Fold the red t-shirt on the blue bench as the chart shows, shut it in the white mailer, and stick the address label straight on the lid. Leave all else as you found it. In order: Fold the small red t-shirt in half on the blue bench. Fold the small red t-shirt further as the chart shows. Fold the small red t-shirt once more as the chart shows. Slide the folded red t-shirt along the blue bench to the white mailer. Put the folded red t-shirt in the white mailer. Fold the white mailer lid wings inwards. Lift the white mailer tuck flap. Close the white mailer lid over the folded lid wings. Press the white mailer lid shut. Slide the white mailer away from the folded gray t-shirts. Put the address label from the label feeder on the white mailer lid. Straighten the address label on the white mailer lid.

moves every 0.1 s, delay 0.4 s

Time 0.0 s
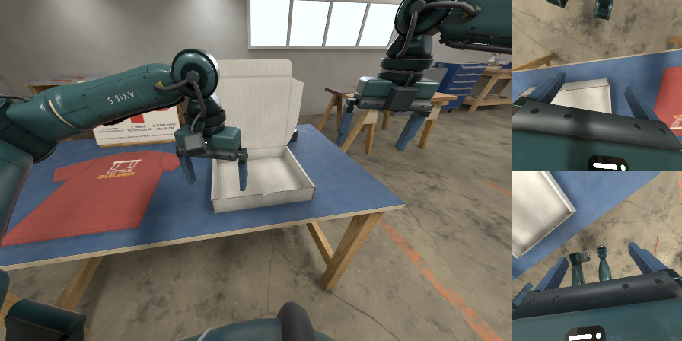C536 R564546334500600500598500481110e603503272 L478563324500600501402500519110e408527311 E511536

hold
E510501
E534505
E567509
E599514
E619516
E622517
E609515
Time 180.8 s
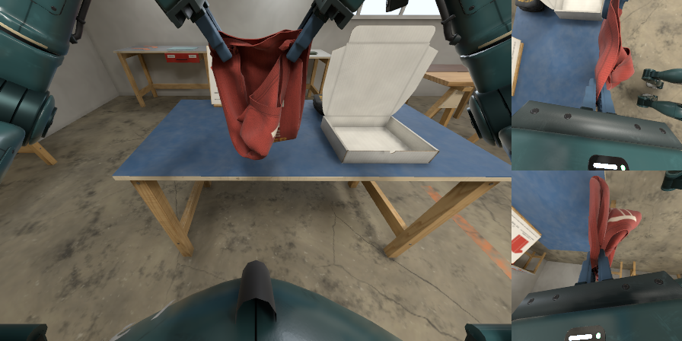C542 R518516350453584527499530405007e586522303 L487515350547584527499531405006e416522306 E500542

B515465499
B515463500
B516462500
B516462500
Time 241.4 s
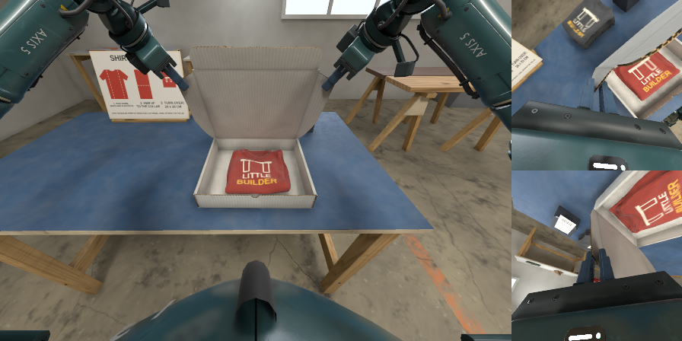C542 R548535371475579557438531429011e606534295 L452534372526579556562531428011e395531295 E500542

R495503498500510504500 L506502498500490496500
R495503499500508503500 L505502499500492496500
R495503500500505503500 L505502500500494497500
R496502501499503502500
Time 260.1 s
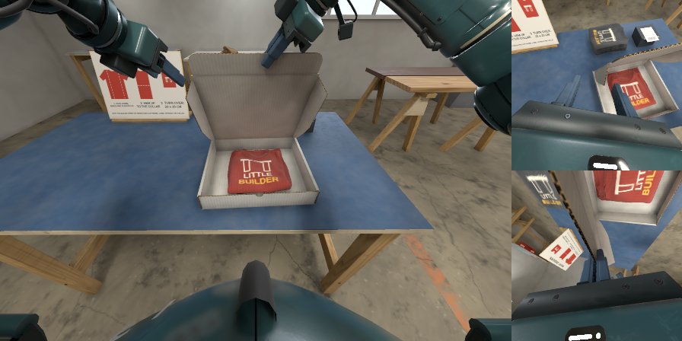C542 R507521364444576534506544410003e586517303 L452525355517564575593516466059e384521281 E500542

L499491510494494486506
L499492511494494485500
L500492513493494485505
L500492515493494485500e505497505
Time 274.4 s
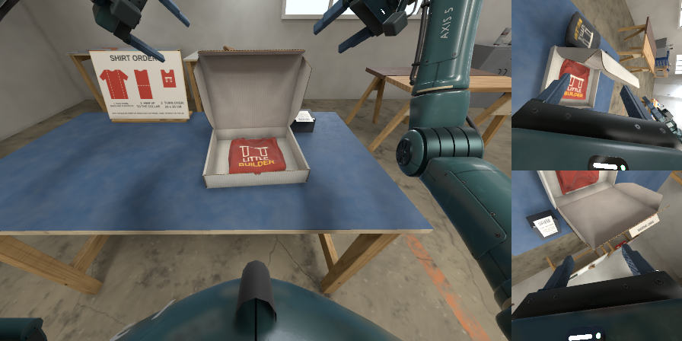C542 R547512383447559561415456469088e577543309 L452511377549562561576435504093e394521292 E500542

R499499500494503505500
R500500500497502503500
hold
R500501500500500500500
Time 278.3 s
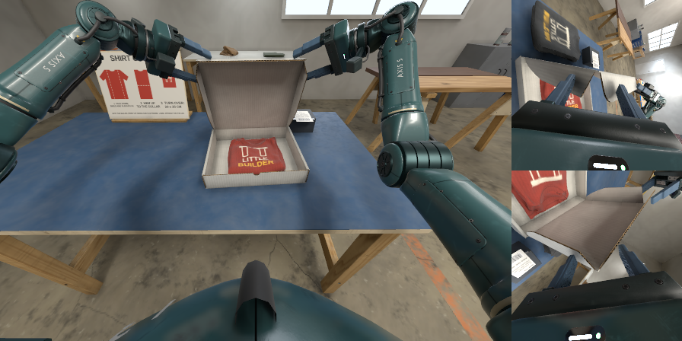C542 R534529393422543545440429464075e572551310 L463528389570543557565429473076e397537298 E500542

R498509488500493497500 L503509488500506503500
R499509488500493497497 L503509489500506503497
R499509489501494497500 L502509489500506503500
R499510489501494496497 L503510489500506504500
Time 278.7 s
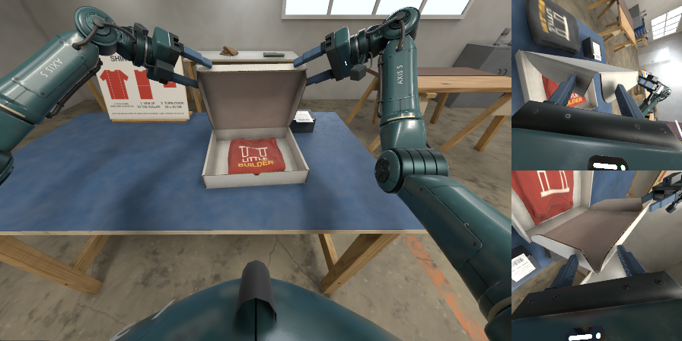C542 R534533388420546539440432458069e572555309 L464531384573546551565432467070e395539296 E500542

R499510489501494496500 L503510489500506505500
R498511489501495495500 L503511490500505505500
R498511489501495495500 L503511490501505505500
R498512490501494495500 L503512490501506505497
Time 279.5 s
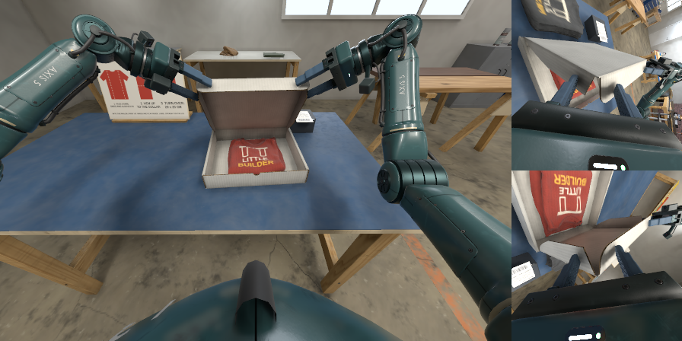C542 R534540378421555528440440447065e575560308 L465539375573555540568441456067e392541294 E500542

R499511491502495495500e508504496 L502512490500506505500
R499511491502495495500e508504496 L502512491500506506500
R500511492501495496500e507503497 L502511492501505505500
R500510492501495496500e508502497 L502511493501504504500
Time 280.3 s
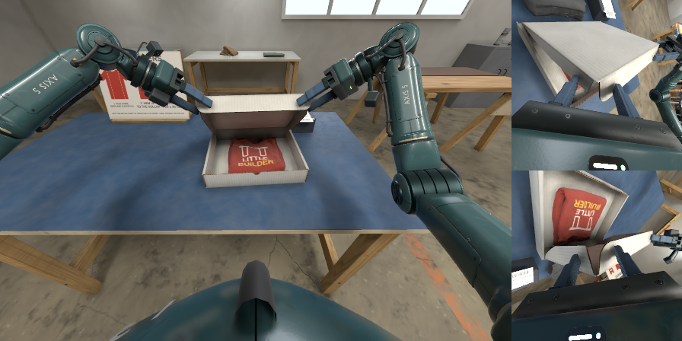C542 R535549370427566520439453436063e582563305 L465548366569565532570453446063e390542292 E500542

R498500500500499500508
hold
hold
hold
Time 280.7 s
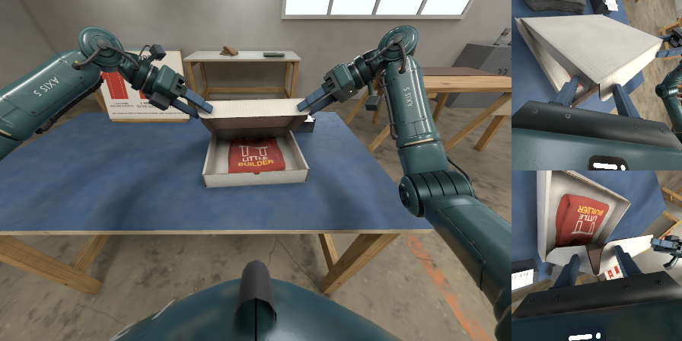C542 R536551369429568519440455434063e585563303 L465550365567568530570456444063e390542291 E500542

R497502499500499500508 L502503499500501500497
R497504498501498500507e504501498 L503505498500502501500
R496506496501497499500e506501497 L504507497501503502500
R496507495501497498500e506501497 L505509496501503503500
R495509495502497497500e507502496 L505510495501503503500
R496510494503496497500e507503496 L505511495501503504500
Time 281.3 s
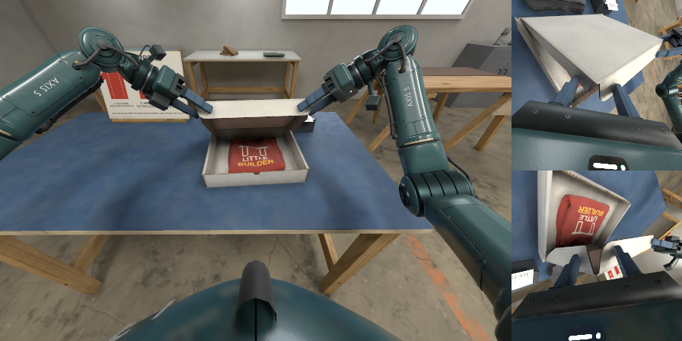C542 R536551368430569519440456434062e586563303 L465550364567568530570456444062e390542291 E500542

R496511494503496497500e505505496 L505512495502504504500
R496511493503496496510 L505512494503503505500
R497511493503497496500 L504512494503503505500
R497510494504497496500 L504511494503503505500e498499498
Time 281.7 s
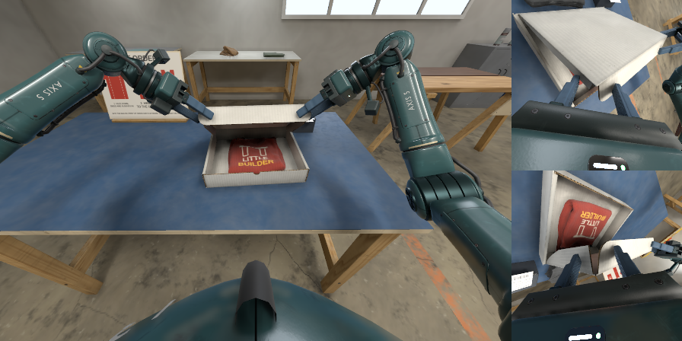C542 R535555367432571518440460431061e589564302 L465553363565571529570460441061e389542291 E500542

R498511494504497496500 L503511495503503505500e498497498
R498511494504497496500 L503511495503503505500
R498511494504497496500 L503511494504503506500
R498511494504496495500 L503511494504503506503
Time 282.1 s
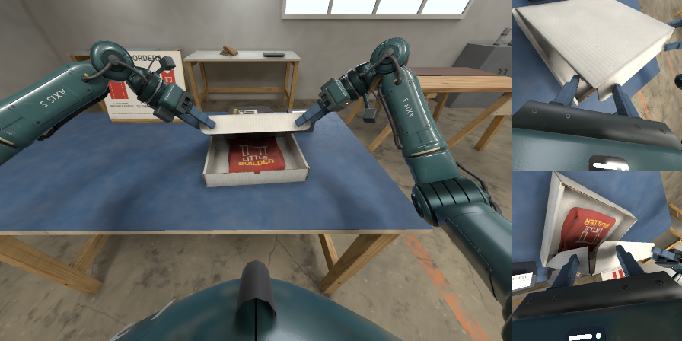C542 R535559364436575519440467427072e591566300 L466558360560575529571467437062e389543290 E500542

R498510495504497496500 L503511495504503505500
R497510495504498497500 L503511496504502505500
R497511495504498497500 L503512496504501505500
R497510495504498497500 L503512497504501504500
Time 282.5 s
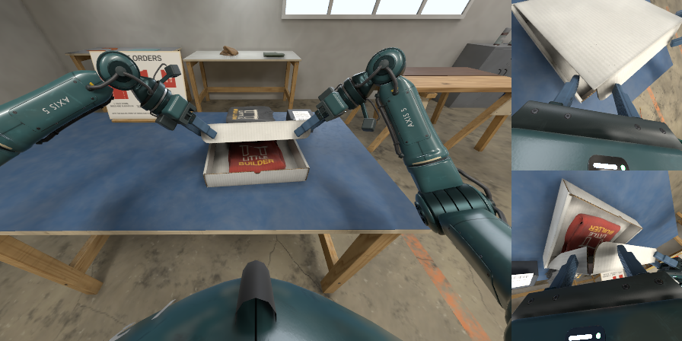C542 R536564361442578522439476424072e594569297 L466563357554578530571476434062e388542289 E500542

R497510496504498497500 L503512497504501504500
R497510496505499497500 L503512497504501504500
R497510496505499497500 L503512497504501504500
R497510496505498497500 L503512496504501504503
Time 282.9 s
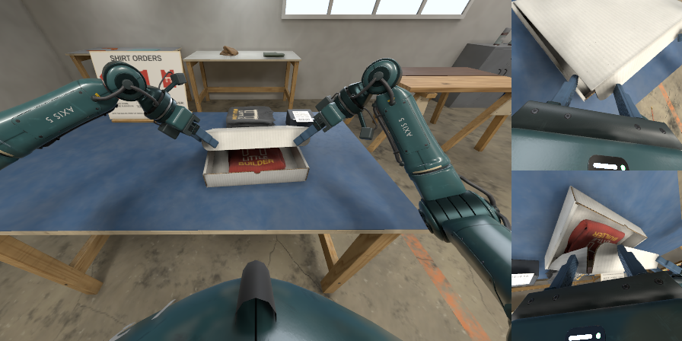C542 R536569359447581525440484422073e595571295 L466568355549581533572485432066e387542288 E500542

R497510496504498497500 L503512497504501504500
R497511496504498497500 L503512497504501504500
R497510497504499497500 L503511498503501504500
R497509498504499498500 L503510498503501504500
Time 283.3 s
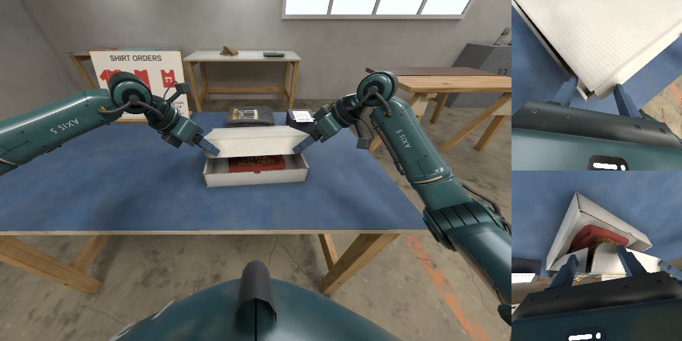C542 R536574358452582530439493421073e597574292 L466572354544582537572493431066e386543288 E500542

R497507498503498499500 L503509498503501503500
R497505499503498499500 L503507499502501502500
R496502499502499500496
hold
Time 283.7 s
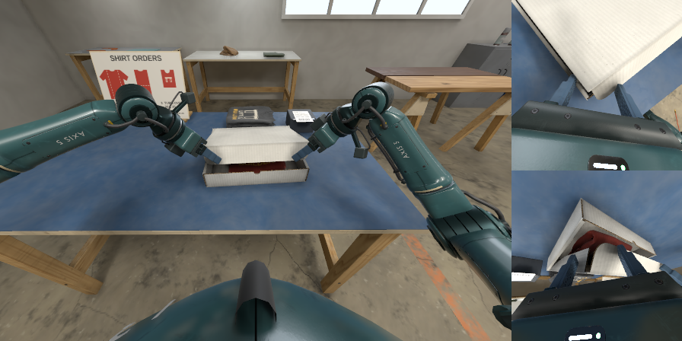C542 R536579356456583535439501421072e599576290 L467577352538583541572501431070e386544287 E500542

R497499500500498501500
R497499500
hold
hold
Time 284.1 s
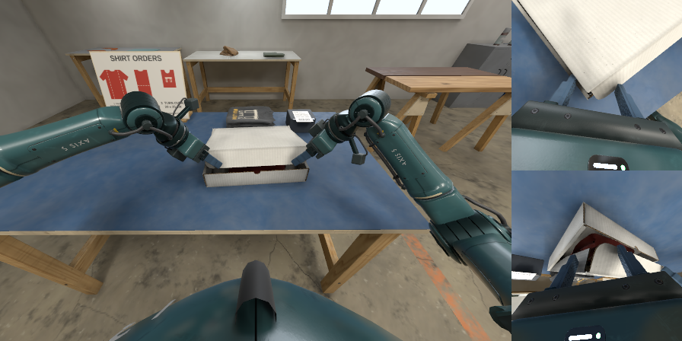C542 R536581356459583538439505421071e600577288 L467580352535583543572505431071e386545287 E500542

R497499500500499501497 L503500500501501499496
R497499500501499501493 L502501501
R497499501
R498500501501499501492 L502501501500501500490
R499500502 L501502502501501500500
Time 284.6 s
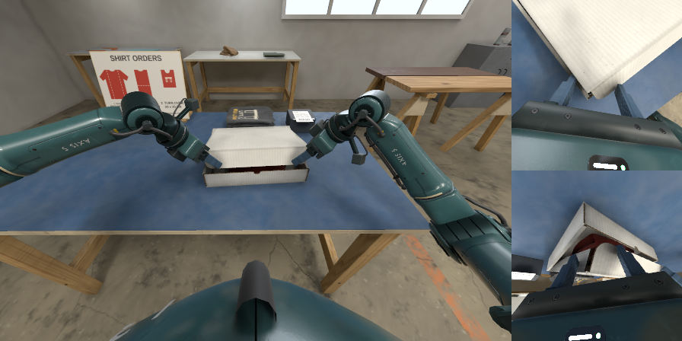C542 R536581356458583537440505421070e600577288 L467580352535583543572506431071e386545287 E500542

R498500502501498501493 L501501502501501499492
R498500502 L500501502
R498500502501499500493 L501501502501501499493
R499500502 L501501502
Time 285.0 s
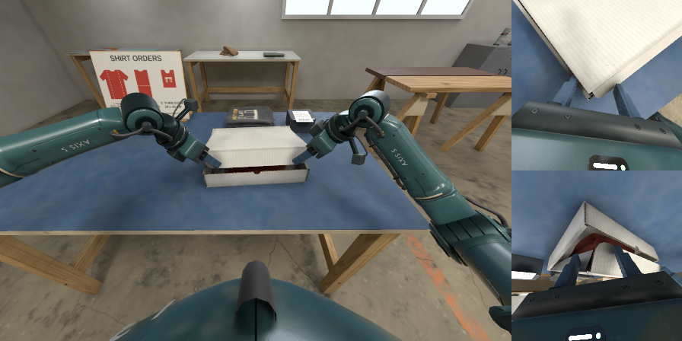C542 R536581356458583538439506421059e600577288 L466580352535583544572506431061e386545287 E500542

R499500502501499501494 L501501502502500500494
R500500502 L500501502
R500501502501499501495 L501501502501501499496
L500501502
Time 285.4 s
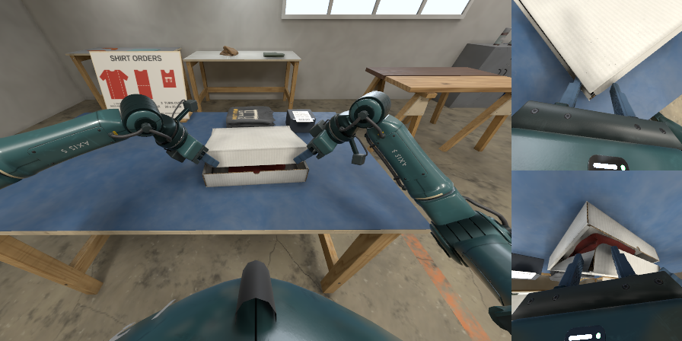C542 R536582357458582538440507420050e600577288 L466581353535582544572507431050e385546287 E500542

R499500502501500500500
hold
hold
hold
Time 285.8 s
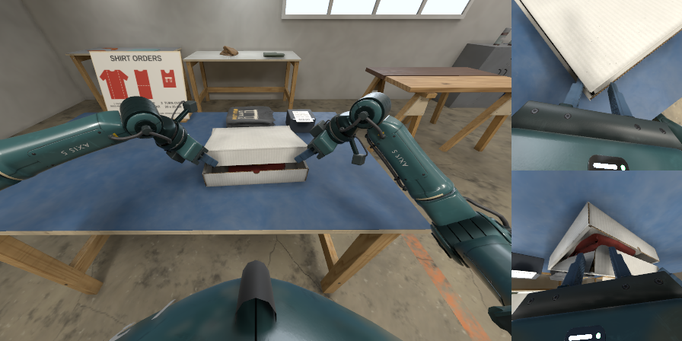C542 R537582357457582539440507420043e601577288 L465581353536582546571508430044e385546286 E500542

R500501502502500501493 L500501503501499500493
R502503503503500501500 L499503504502499500500
L499503503
R500501501
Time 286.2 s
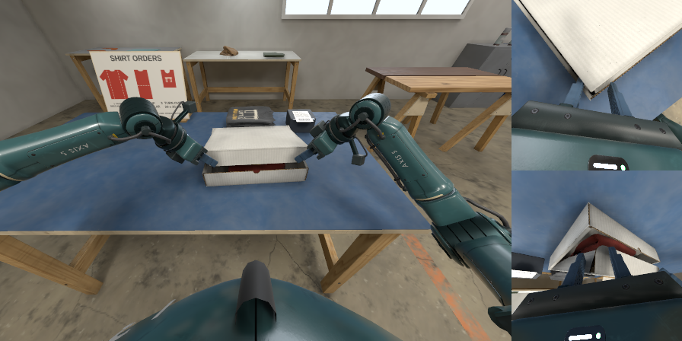C542 R537582358458582539440507420043e601577287 L465581353536582546571508430044e385546286 E500542

R499500501501500500500
hold
hold
hold
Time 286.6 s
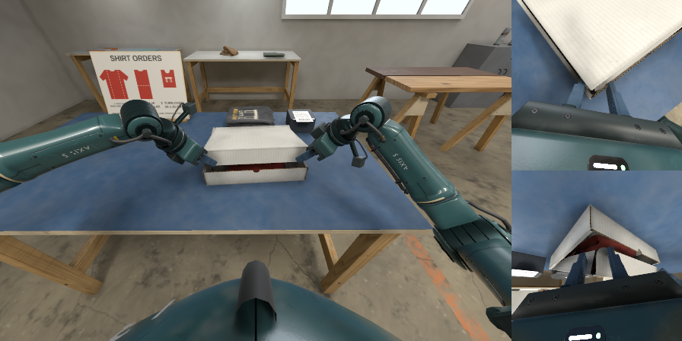C542 R538583358457581541440509420037e601578286 L465582354535581547572509431038e385547286 E500542

R499502500 L501502501502500500500
R499504500502500501500 L501504500
R499505500 L500505500503500500500
R499504500502500500500e499506496 L500504500
R499503500 L500503500
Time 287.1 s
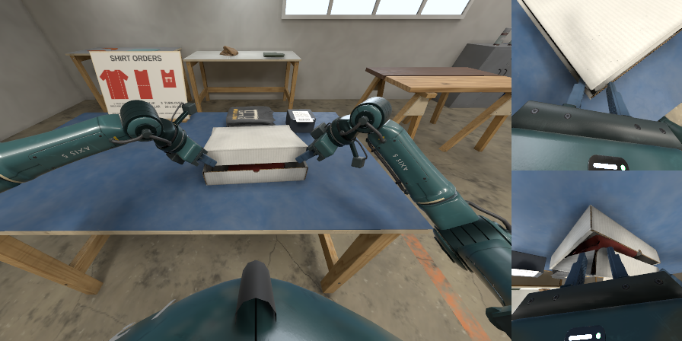C542 R538583358458581542440509421037e602578286 L465582354535581547572509431038e385547286 E500542

L501501500
hold
L501500500501501500500
hold
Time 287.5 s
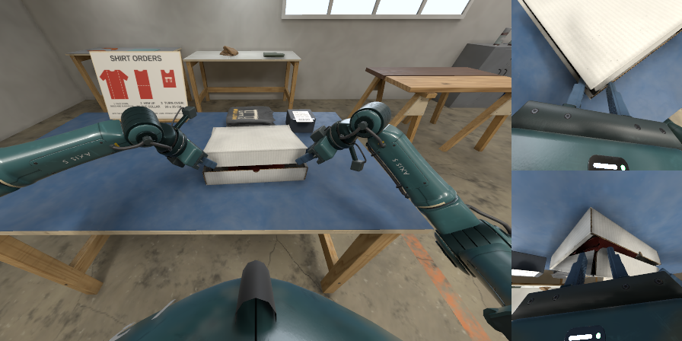C542 R538585358458579544440511421037e602580285 L464584354535579550572511432038e384548285 E500542

hold
R498501500500499501494 L502501499500500500494
R497503499 L503503499
L503502499
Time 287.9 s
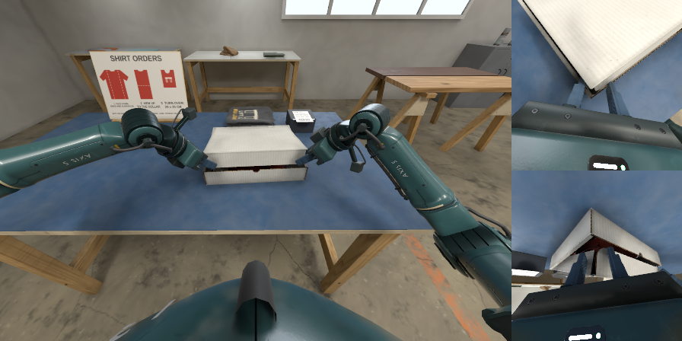C542 R538586358458579544440511421037e602581284 L464585354535579550572512431038e384548285 E500542

hold
hold
hold
hold
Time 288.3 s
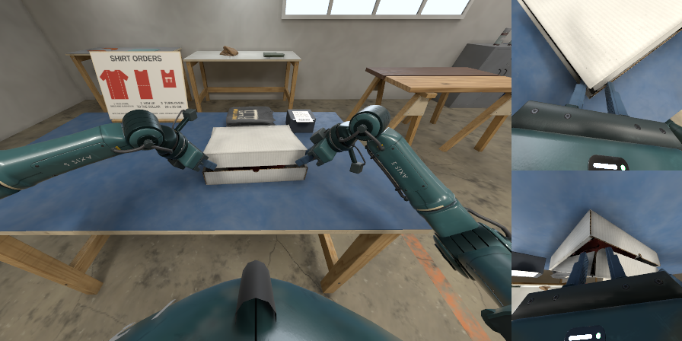C542 R538587358457579544440511421033e602581284 L465585354535579550572512432033e384548285 E500542

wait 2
R497501500 L502501500
R497503500 L502503500
R497505500 L502505500
R498506500 L503506500
R498506500 L503506500
R498506500 L502506500
R497504500 L502504500
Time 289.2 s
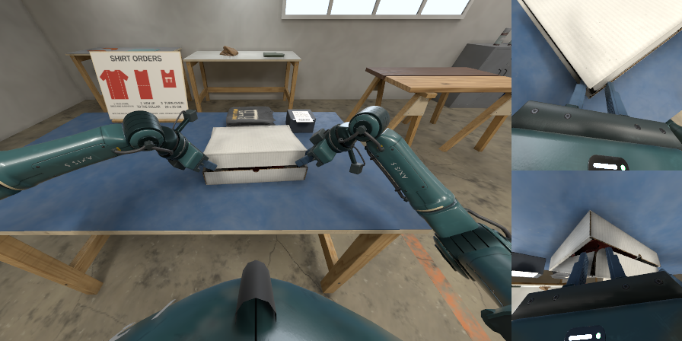C542 R538587358457579544440511421033e602581284 L465586354534579551572512432033e384548285 E500542

R497502501501500500500 L502502500
hold
R498500500
R498500500
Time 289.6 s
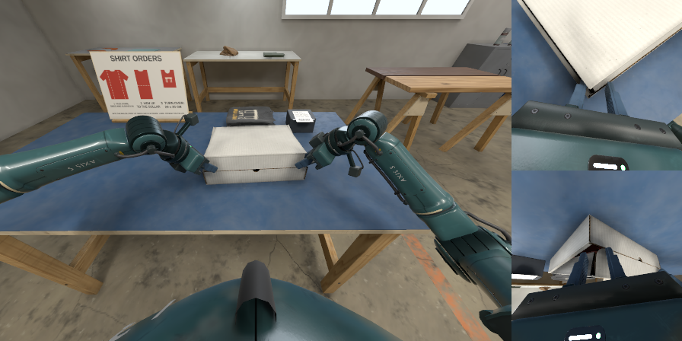C542 R538590358457579544440511421033e602582283 L465588354534579550572512432033e384549285 E500542

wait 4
R501500498500499501503 L500500498500500500503
R503500495500499501507 L497500495500500500507
R506499494500500500500 L494500492
R508497493 L493497491
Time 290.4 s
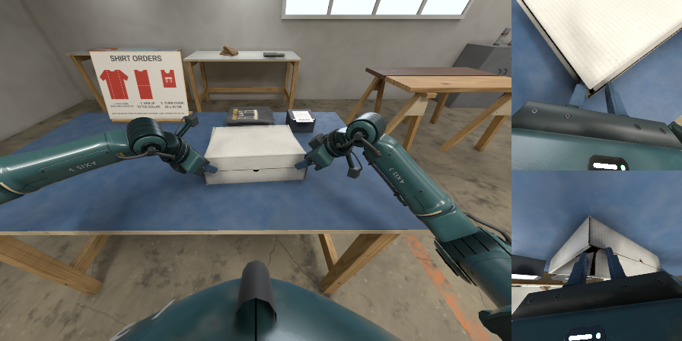C542 R538590358458579544440512421033e602583282 L465589354535579551572512432033e384550284 E500542

R509493492 L493492491
R508488493 L493488493
R505484497 L495484497
R501481500 L499481500
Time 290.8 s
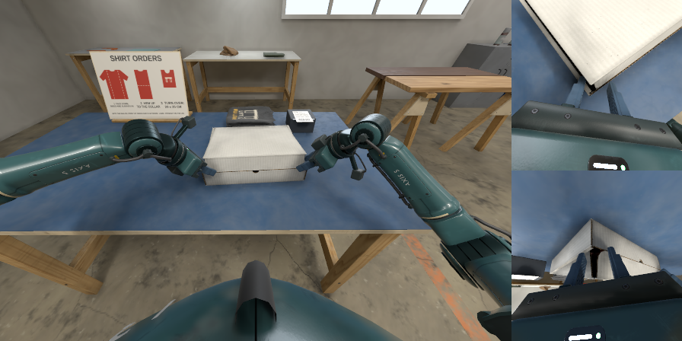C542 R539590356458579544440512421040e604583281 L463589351534579551572512432040e383550283 E500542

R499480501 L501480501
R498480502 L502481502e503490505
R497483502 L502483503e502490504
R497487503 L503488503
